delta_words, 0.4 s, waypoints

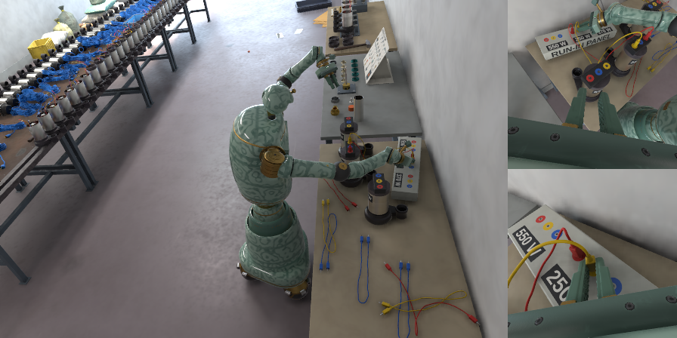R 598 1348 1641, 67 59 45, 56 -1 -83, 12. L 275 1040 1991, 36 72 -60, -86 0 -51, 19. Base. Camera 1428, -10 61 79, 99 17 0

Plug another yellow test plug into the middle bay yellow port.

R right 3 down 13 away 2 tipleft 3 close 12 L right 2 down 1 away 1 tipaway 0 B500500500
